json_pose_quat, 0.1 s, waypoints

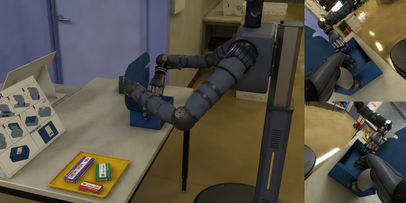R 489 -54 825, -2 16 -99, -11 98 16, 48, tips 14 15 124, 21 78 125, 4 79 125, -13 79 122, -28 81 109. L 484 146 824, -1 -16 -99, 6 99 -16, 48, tips 15 -16 124, 21 -78 125, 4 -79 125, -13 -79 121, -28 -80 109. Base. Camera -48 1661 1572, 30 -87 -39, -95 -32 1
{"right": {"position": [0.489, -0.054, 0.825], "rotation": [0.006, 0.057, -0.995, -0.080], "gripper": 0.048, "thumb": [0.014, 0.015, 0.124], "index": [0.021, 0.078, 0.125], "middle": [0.004, 0.079, 0.125], "ring": [-0.013, 0.079, 0.122], "little": [-0.028, 0.081, 0.109]}, "left": {"position": [0.484, 0.146, 0.824], "rotation": [0.004, -0.032, -0.996, 0.079], "gripper": 0.048, "thumb": [0.015, -0.016, 0.124], "index": [0.021, -0.078, 0.125], "middle": [0.004, -0.079, 0.125], "ring": [-0.013, -0.079, 0.121], "little": [-0.028, -0.080, 0.109]}, "base": [0.000, 0.000, 0.000]}

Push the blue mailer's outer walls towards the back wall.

{"right": {"position": [0.488, -0.065, 0.854], "rotation": [0.005, 0.057, -0.995, -0.081], "gripper": 0.044, "thumb": [0.014, 0.018, 0.124], "little": [-0.029, 0.081, 0.109]}, "left": {"position": [0.483, 0.156, 0.853], "rotation": [0.003, -0.032, -0.996, 0.080], "gripper": 0.044, "thumb": [0.014, -0.019, 0.124], "little": [-0.027, -0.080, 0.109]}}
